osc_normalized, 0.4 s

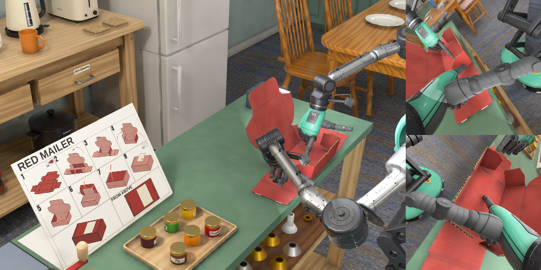R 473 -95 837, -2 -38 -93, 5 92 -38, 75, tips 122 2 32, 28 150 88, 6 34 82, -9 30 78, -19 32 72. L 427 229 844, -1 14 -99, -1 99 14, 73, tips 122 -1 31, 24 -143 97, 6 -33 82, -8 -30 78, -19 -32 72. Base. Camera -159 1433 1805, 51 -70 -50, -80 -60 1

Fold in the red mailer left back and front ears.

[0.000, 0.000, 0.000, 0.000, 0.000, 0.000, -0.48, 0.000, 0.000, 0.000, -0.013, 0.007, -0.008, 0.000, 0.000, 0.000, 0.000, 0.000, 0.000, 0.000, 0.000, 0.000, 0.050, -0.144, 0.000, 0.019, -0.009, -0.073, -0.56, 0.000, 0.000, 0.000, 0.049, -0.013, -0.015, 0.000, 0.000, 0.000, 0.000, 0.000, 0.000, 0.000, 0.000, 0.000, 0.000, 0.000, 0.000]
